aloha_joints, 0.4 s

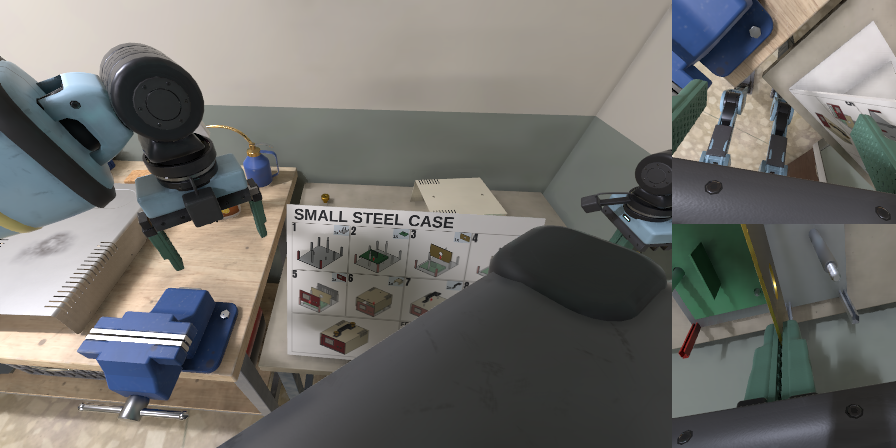R joints 107 120 -101 99 76 -85 -75, 135 -726 120, -12 -16 -98, 82 -58 0, 1. L joints 110 7 -81 88 96 -100 82, 431 -31 267, 0 0 -100, 0 -100 0, 110. Torso joints 489. Base. Camera 122 -42 565, 61 -36 -70, -51 -86 0
[1.927, 0.124, -1.414, 1.540, 1.670, -1.743, 1.434, 1.00, 1.867, 2.097, -1.755, 1.720, 1.332, -1.485, -1.305, 0.01, 0.489, 0.000, 0.000, 0.000]

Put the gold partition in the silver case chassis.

[1.923, 0.124, -1.416, 1.538, 1.669, -1.741, 1.432, 1.00, 1.876, 2.090, -1.829, 1.710, 1.316, -1.415, -1.290, 0.00, 0.489, 0.000, 0.000, 0.000]
